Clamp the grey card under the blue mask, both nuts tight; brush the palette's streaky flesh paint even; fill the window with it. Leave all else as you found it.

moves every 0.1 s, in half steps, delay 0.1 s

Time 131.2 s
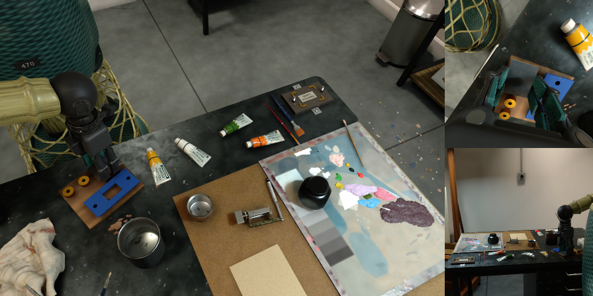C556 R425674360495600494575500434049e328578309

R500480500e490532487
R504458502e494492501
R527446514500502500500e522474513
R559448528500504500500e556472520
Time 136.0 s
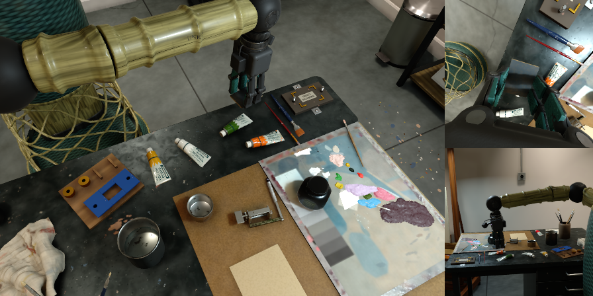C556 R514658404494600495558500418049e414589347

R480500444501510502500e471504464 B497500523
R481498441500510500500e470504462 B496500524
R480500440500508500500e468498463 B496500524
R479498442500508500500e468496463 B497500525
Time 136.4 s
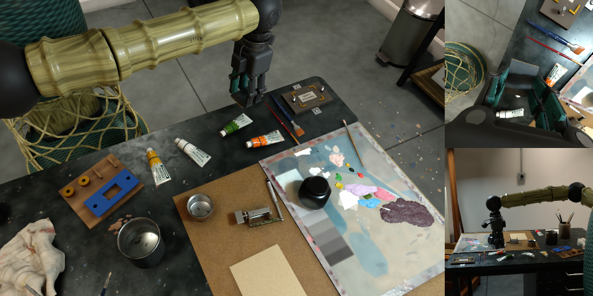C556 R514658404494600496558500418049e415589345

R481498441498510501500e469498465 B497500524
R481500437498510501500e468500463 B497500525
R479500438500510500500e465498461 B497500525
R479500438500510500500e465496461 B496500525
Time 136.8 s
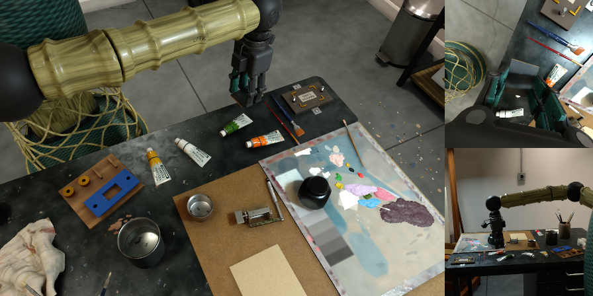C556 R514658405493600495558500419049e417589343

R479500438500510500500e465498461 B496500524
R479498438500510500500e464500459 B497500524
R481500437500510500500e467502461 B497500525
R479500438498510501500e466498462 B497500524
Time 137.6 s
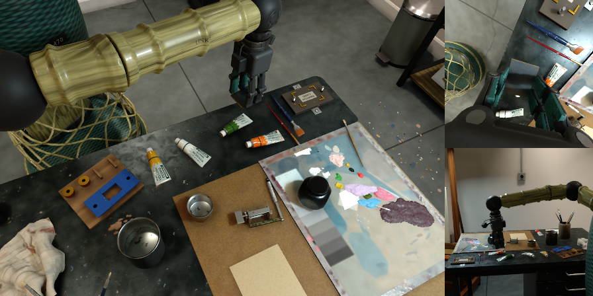C556 R514658404493600496557500418049e420588337

R480498444500508500500e464498463 B497500522
R480500444500508500500e468500466 B497500521
R482500443498510501500e468502466 B497500520
R482500448498508501500 B497500519
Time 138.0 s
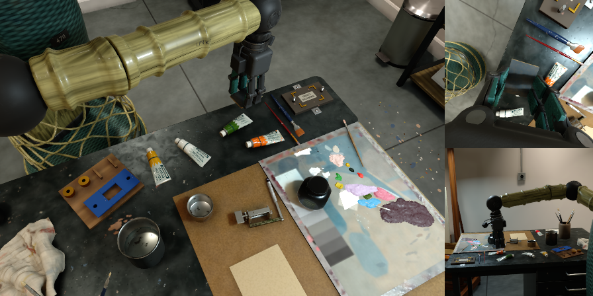C556 R514658403493600495557500418049e421588335

R482500450500508500500 B497500519
R483498452500508500500 B498500518
R484498454500508500500e470502469 B498500517
R485500455500508500500e473506470 B498500516
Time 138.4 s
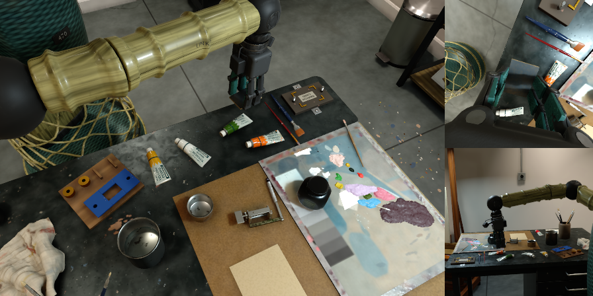C556 R513658402494600495557500418049e421588333

R484500458500506500500e475502473 B498500515
R485498460500506500500e476500475 B498500514
R486500462498506501500e477502477 B498500513
R488500465498506501500 B498500512
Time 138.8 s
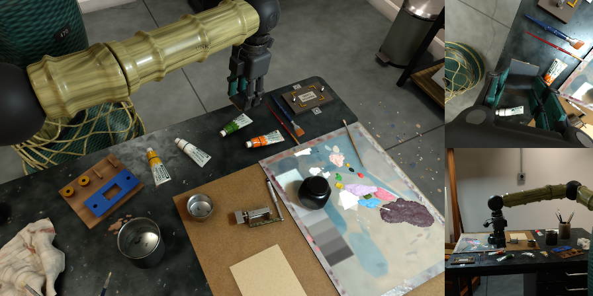C556 R513658401494600495556500417049e421588331

R489500469500506500500 B498500510
R488498472500504500500 B499500509
R488498472500504500500 B499500508
R493500476500504500500 B499500507
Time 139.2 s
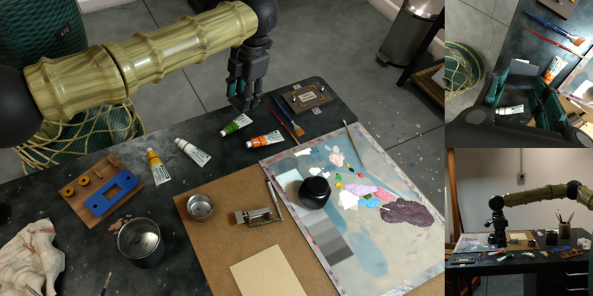C556 R512658399493600495555500417049e420588330

R493500481500504500500e487504487 B499500506
R492498484e491506489 B500500505
R495500487500502500500 B500500503
R496500489500502500500
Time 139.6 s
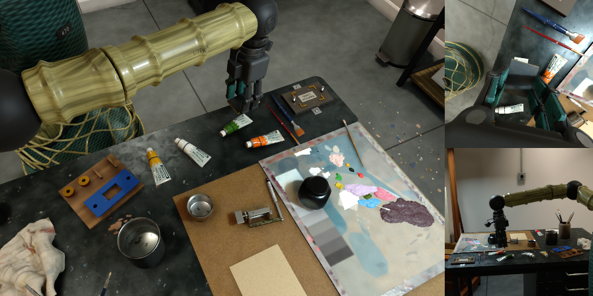C556 R512658399494600495555500416049e420588329

R495498491
R496498493
hold
R499500498500502500500
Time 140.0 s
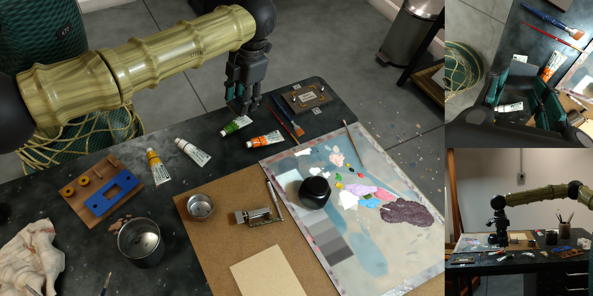C556 R511658397494600495554500416049e419588328

hold
hold
R504500502
R520500509500502500500
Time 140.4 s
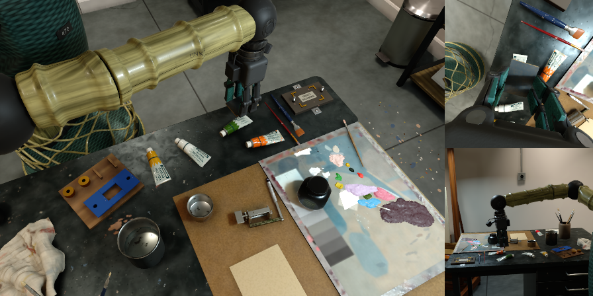C556 R511658397494600496554500416049e419588328

R538500521
R561500531500504500500e548506546
R578500537500506500500e559510560
R587500541499508498500e563510570
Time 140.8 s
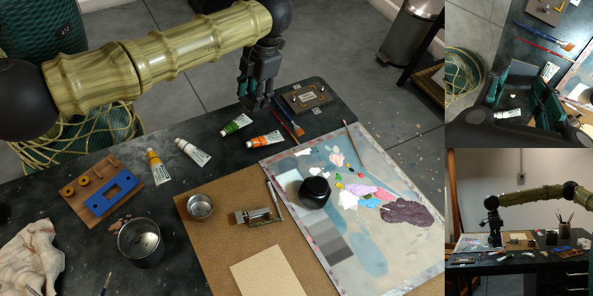C556 R521658401493600496551500414049e425589334

R591500546499508498500e565512578
R591498546499506498500e564512583
R590500544499506498500e561516587
R590508544501508497500e558522589
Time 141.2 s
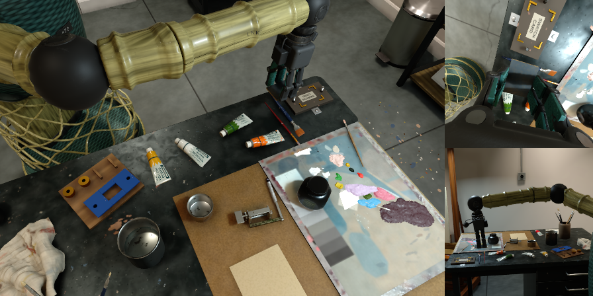C556 R543658412492600496546501411049e443592356

R587518544501508497500e556526593
R579526539499506498500e551532593
R567532534498504497500e541536580
R539536519
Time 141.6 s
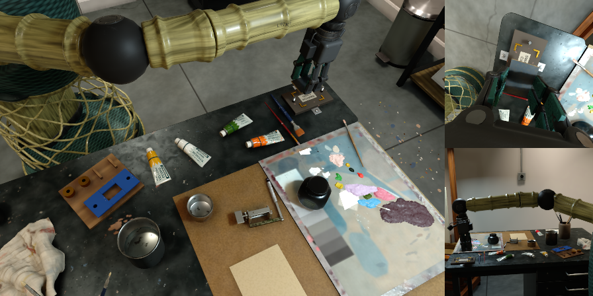C556 R560663421492600497542501409049e454600376

R515534505
R503520501
hold
hold
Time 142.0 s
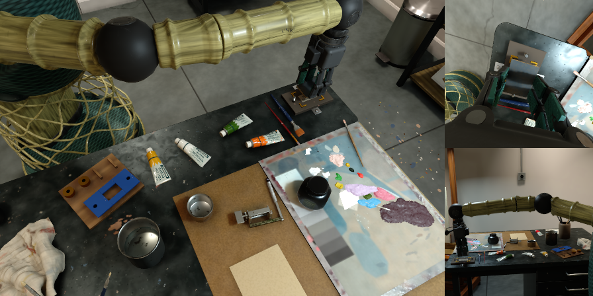C556 R562668421493600497542500409049e455602378

hold
R496512498
R495526496
R495528496
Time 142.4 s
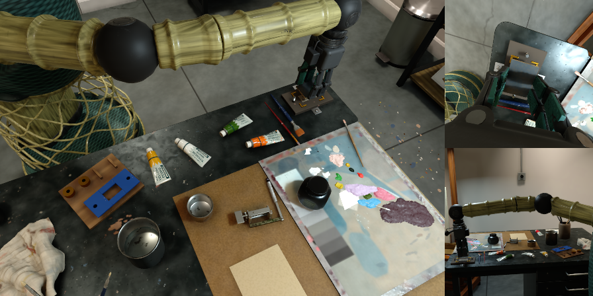C556 R561671421493600496542500409049e455603377

R496524498501502502500
R497518499
R498514501
R498508501
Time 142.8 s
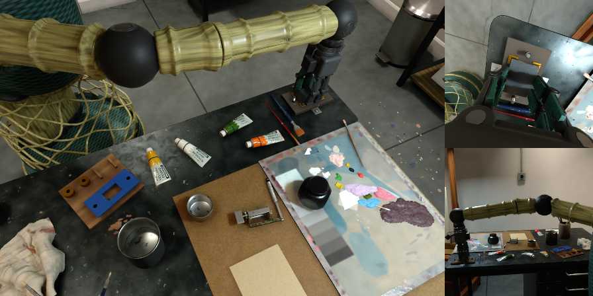C556 R561675421492600497541500409049e455605376

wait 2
R500500500
R500502500
R500504500
hold
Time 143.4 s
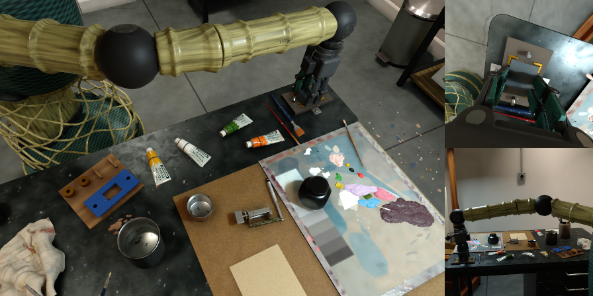C556 R561676421492600497541500409049e455605376

R500502500
Re500510496
hold
hold
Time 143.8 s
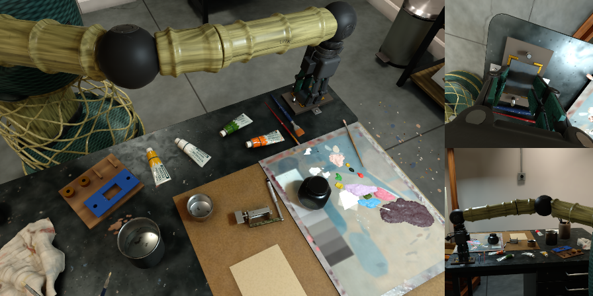C556 R561676421492600496541500409049e455606376

R500502500502500499510
R500502500502500499509
hold
hold
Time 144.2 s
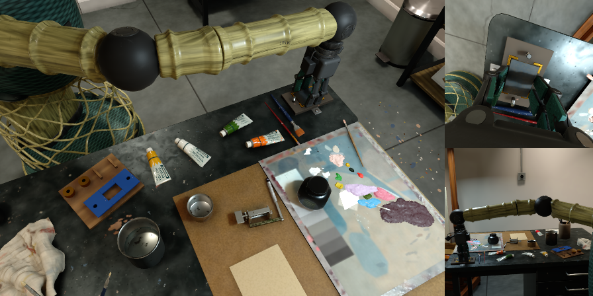C556 R561676421492600497541500409058e455606375

hold
hold
R497474499
R492452495500498500500
R468440482499496498500
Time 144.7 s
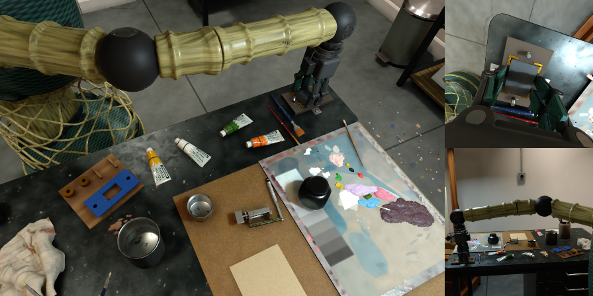C556 R561675421492600497541501409058e455605375

R442448465499494498500e458458422
R423460450502494499500e446466402
R414472447503492501503e440470401
R409478445502490499500e433470400
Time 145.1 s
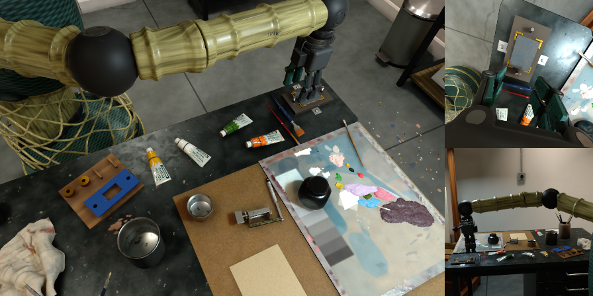C556 R547663412494600497545500411059e443595355

R409482445500492500500e430478407
R408486443501492502500e429486412
R409488445503490501500e426488416
R406490444503490501500e421488419
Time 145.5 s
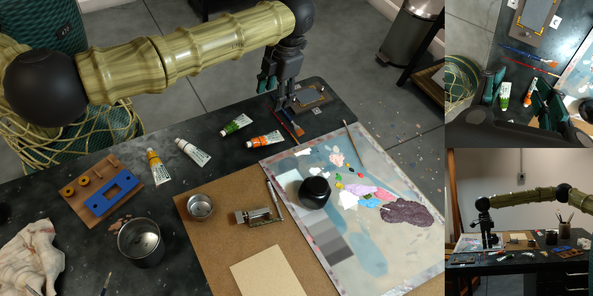C556 R528659400495600497551500414061e427590335

R406494444501492502500e419494423
R408500443501492502500e420500429
R407500442500490500500e414502430
R405498443500490500500e411504434
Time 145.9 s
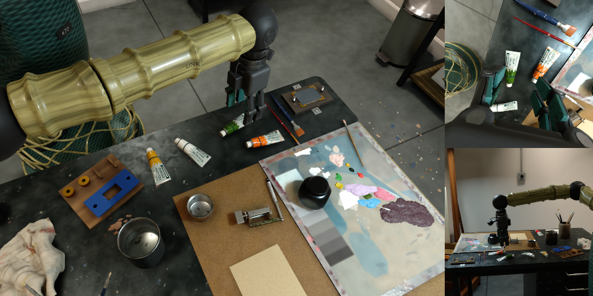C556 R510658390496600498556500417061e414589323

R406500444501492502503e409506438
R408502443501492502500e407510442
R407502442500490500500e403510447
R405500443502490499500e397512450
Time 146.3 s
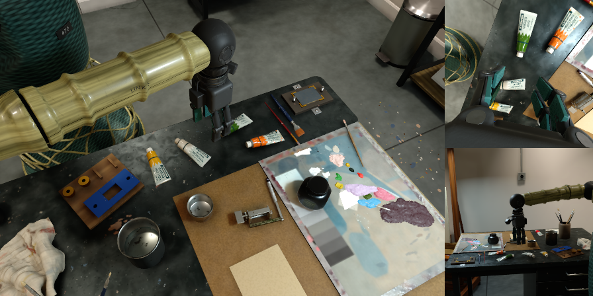C556 R487658376498600498562500421064e388591306

R406500444503492501500e395514453
R408504443501492502500e396518460
R408506443501490502500e391522463
R408508443500490500500e390526468
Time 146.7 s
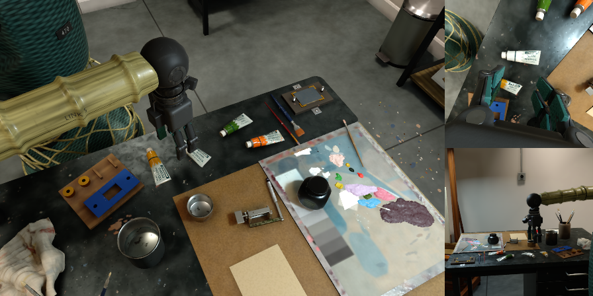C556 R467659363499600499567500426064e364595296

R408510443500492500500e389530474
R406512444500492500500e384534478
R409512445501492502500e385536483
R415514448501492502500
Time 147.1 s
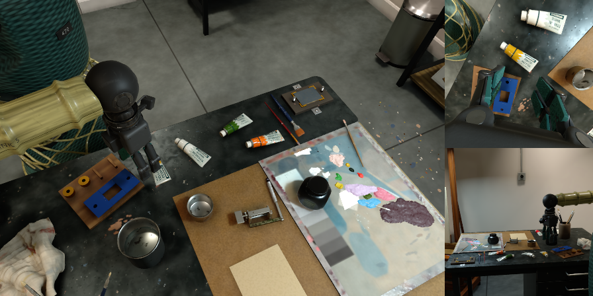C556 R447661351500600499572500430064e339602291

R427518455500492500500
R453526472
R480532491
R499524498
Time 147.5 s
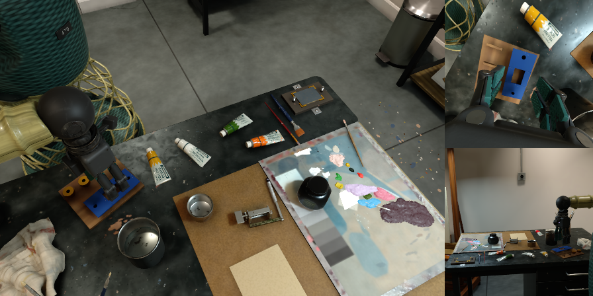C556 R434665343501600500575500434064e325607291

hold
hold
hold
hold
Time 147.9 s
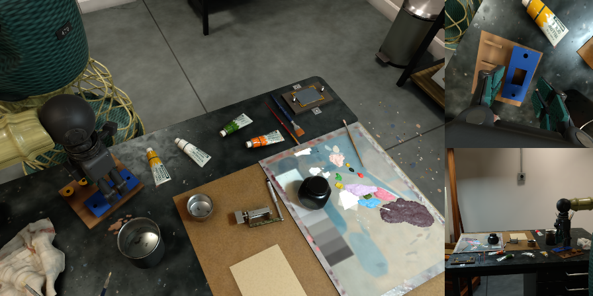C556 R433668342500600500575500433064e325608291

hold
hold
R501498502
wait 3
R499512503
R499522503
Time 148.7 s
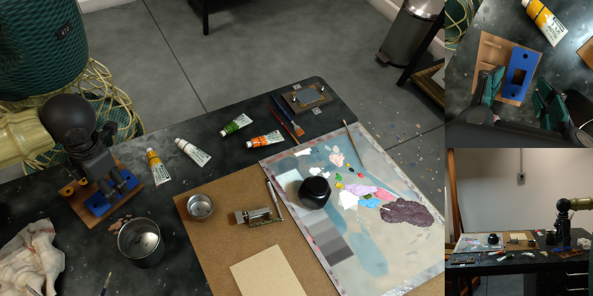C556 R434668342500600500575500433064e325608291

R501524502
R500522500
R498520501
R499518503
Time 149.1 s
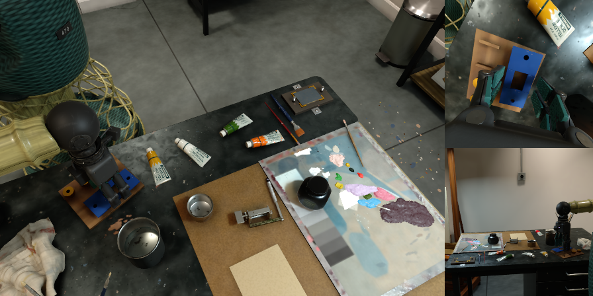C556 R433674343500600500575500433064e325609291

R501510502
hold
hold
R500498500500500500493
hold
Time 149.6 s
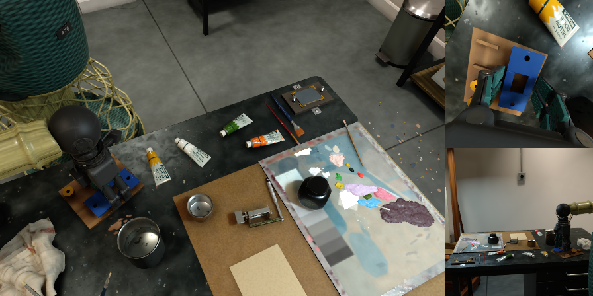C556 R433675343500600500575500433064e326609291

hold
hold
R501500502500500500495
hold
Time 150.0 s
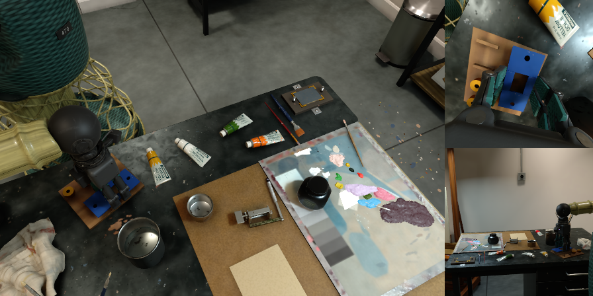C556 R434675343500600500575500433056e326609291

R500500500500498500494
hold
hold
hold
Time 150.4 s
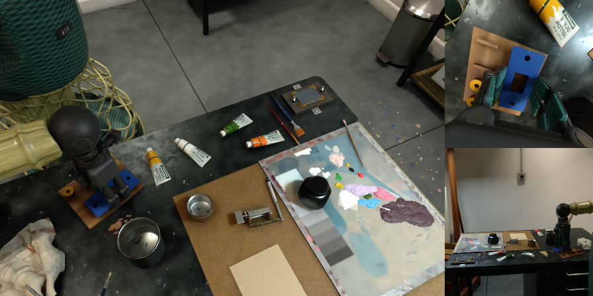C556 R434675343500600500575500434055e326609291

R501476502
R507452508500502500500e507492500
R532442523500504500500
R562450537501506502500
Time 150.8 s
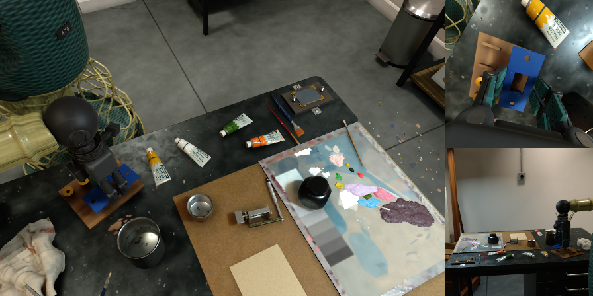C556 R436667345500600500574500433055e329607291

R584462550501508502500
R591472558500508500500e615462513
R592480559499508498500e614470518
R593484558501508497500e609472523
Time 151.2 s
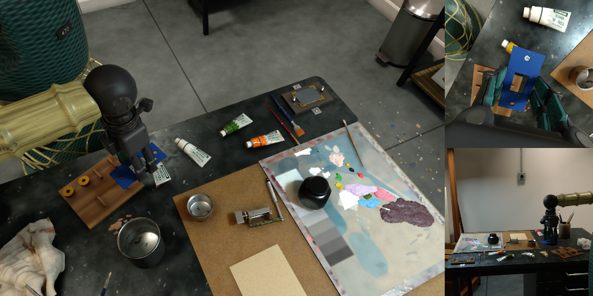C556 R455661356499600500570501429055e353598294

R595488557501508497500e608472528
R593490558499510498500e609476535
R594492560500510500500e607480538
R593496558502508499500e603484543
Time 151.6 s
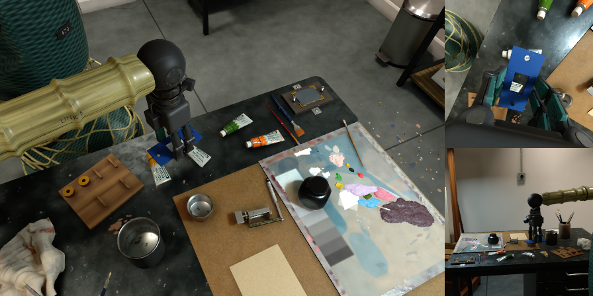C556 R476658369499600500565501424055e378593301

R594498556501508497500e597488545
R594500556499508498500e598492551
R596500559499508498500e596492555
R593500558499510498500e591494558
